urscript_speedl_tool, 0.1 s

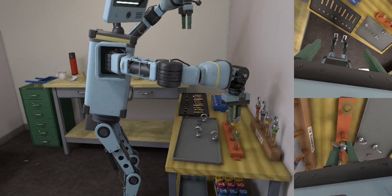R 374 426 919, 0 100 0, -99 0 -15, 21. L 238 21 1393, 1 100 0, 10 0 -99, 110. Base. Camera 558, -2 31 95, 100 6 0

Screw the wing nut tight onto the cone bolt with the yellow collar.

speedl(in_tool([0.005, 0.006, -0.002, 0.02, 0.01, -1.28]), a=5) # right
rq_move(255) # right
speedl(in_tool([0.000, 0.000, 0.000, 0.00, 0.00, 0.00]), a=5) # left
rq_move(0) # left
set_base([0.000, 0.000, 0.00])
